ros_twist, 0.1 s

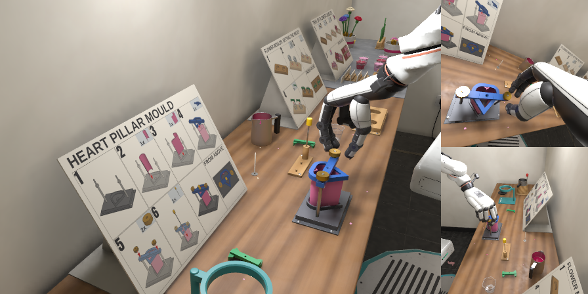R 325 321 135, 0 0 -100, 97 -24 1, 29, tips 22 41 176, 34 92 178, 9 91 177, -14 57 94, -31 56 85. Base. Camera 25 1139 560, 56 -69 -46, -77 -63 0

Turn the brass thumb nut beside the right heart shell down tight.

twist: {linear: {x: 0.033, y: 0.030, z: 0.002}, angular: {x: 0.00, y: 0.00, z: 0.00}}
gripper: {position: 0.020}
thumb: {thumb_x: 0.000, thumb_y: 0.000, thumb_z: 0.000}
index: {index_x: 0.000, index_y: 0.000, index_z: 0.000}
middle: {middle_x: 0.000, middle_y: 0.000, middle_z: 0.000}
ring: {ring_x: 0.000, ring_y: 0.000, ring_z: 0.000}
little: {little_x: 0.000, little_y: 0.000, little_z: 0.000}
cmd_vel: {linear: {x: 0.000, y: 0.000}, angular: {z: 0.00}}
